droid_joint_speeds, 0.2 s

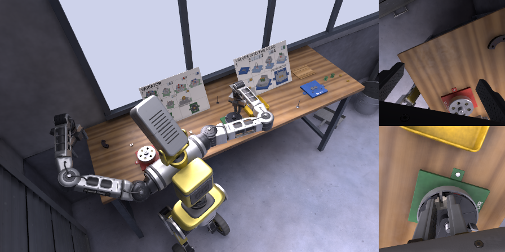R joints 87 121 -86 104 -88 91 60, 186 -588 83, -1 0 -100, -97 -23 0, 17. L joints 131 46 -113 78 -65 104 -114, 471 308 286, 0 0 -100, 61 -80 0, 110. Torso joints 346. Base. Camera -576 327 1371, 53 -36 -77, -65 -75 -9

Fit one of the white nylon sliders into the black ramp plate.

[-0.01, 0.00, -0.05, -0.02, -0.01, -0.06, -0.02, 1.00, 0.00, 0.00, 0.00, 0.00, 0.00, 0.00, 0.00, 0.00, 0.000, 0.000, 0.000, 0.00]
